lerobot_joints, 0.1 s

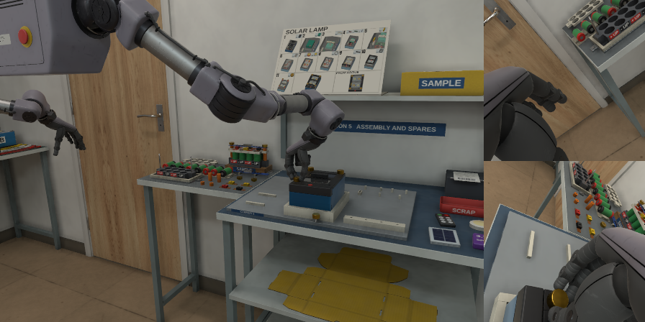R joints 13 48 68 82 -85 -86, 422 -535 128, 0 -1 -100, 38 92 -1, 15, tips 14 32 124, 22 65 125, 5 61 126, -11 40 66, -27 38 59. L joints -53 52 136 1 -46 51, 275 360 178, 0 0 -100, -100 0 0, 96, tips 15 12 123, 26 -105 124, 5 -106 125, -16 -106 122, -40 -102 103. Torso joints 569. Base. Camera -634 -919 451, 85 47 -23, 48 -88 -3
{"right_j1.pos": 13.3, "right_j2.pos": 47.9, "right_j3.pos": 67.5, "right_j4.pos": 82.3, "right_j5.pos": -84.6, "right_j6.pos": -86.3, "right_grip.pos": 16, "right_thumb_x.pos": 14.4, "right_thumb_y.pos": 32.5, "right_thumb_z.pos": 123.9, "right_index_x.pos": 22.1, "right_index_y.pos": 64.8, "right_index_z.pos": 125.3, "right_middle_x.pos": 5.0, "right_middle_y.pos": 60.9, "right_middle_z.pos": 126.0, "right_ring_x.pos": -11.3, "right_ring_y.pos": 40.4, "right_ring_z.pos": 65.7, "right_little_x.pos": -27.1, "right_little_y.pos": 37.9, "right_little_z.pos": 59.3, "left_j1.pos": -52.6, "left_j2.pos": 51.6, "left_j3.pos": 135.7, "left_j4.pos": 0.5, "left_j5.pos": -45.9, "left_j6.pos": 51.2, "left_grip.pos": 100, "left_thumb_x.pos": 15.0, "left_thumb_y.pos": 12.0, "left_thumb_z.pos": 123.1, "left_index_x.pos": 25.9, "left_index_y.pos": -105.4, "left_index_z.pos": 124.4, "left_middle_x.pos": 5.0, "left_middle_y.pos": -106.2, "left_middle_z.pos": 125.3, "left_ring_x.pos": -16.1, "left_ring_y.pos": -106.4, "left_ring_z.pos": 121.7, "left_little_x.pos": -39.7, "left_little_y.pos": -102.0, "left_little_z.pos": 103.2, "t1.pos": 568.7, "forward.pos": 0.0, "left.pos": 0.0, "turn_left.pos": 0.0}

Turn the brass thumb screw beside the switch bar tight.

{"right_j1.pos": -3.1, "right_j2.pos": 54.5, "right_j3.pos": 83.1, "right_j4.pos": 84.8, "right_j5.pos": -58.9, "right_j6.pos": -55.7, "right_grip.pos": 0, "right_thumb_x.pos": 16.5, "right_thumb_y.pos": 49.2, "right_thumb_z.pos": 119.0, "right_index_x.pos": 21.1, "right_index_y.pos": 54.7, "right_index_z.pos": 122.6, "right_middle_x.pos": 5.0, "right_middle_y.pos": 51.0, "right_middle_z.pos": 121.4, "right_ring_x.pos": -11.3, "right_ring_y.pos": 40.4, "right_ring_z.pos": 63.2, "right_little_x.pos": -27.1, "right_little_y.pos": 37.9, "right_little_z.pos": 56.3, "left_j1.pos": -52.7, "left_j2.pos": 51.5, "left_j3.pos": 135.7, "left_j4.pos": 0.4, "left_j5.pos": -45.9, "left_j6.pos": 51.2, "left_grip.pos": 100, "left_thumb_x.pos": 15.0, "left_thumb_y.pos": 11.9, "left_thumb_z.pos": 123.1, "left_index_x.pos": 25.9, "left_index_y.pos": -105.4, "left_index_z.pos": 124.4, "left_middle_x.pos": 5.0, "left_middle_y.pos": -106.2, "left_middle_z.pos": 125.3, "left_ring_x.pos": -16.1, "left_ring_y.pos": -106.3, "left_ring_z.pos": 121.7, "left_little_x.pos": -39.7, "left_little_y.pos": -102.0, "left_little_z.pos": 103.2, "t1.pos": 568.8, "forward.pos": 0.0, "left.pos": 0.0, "turn_left.pos": 0.0}
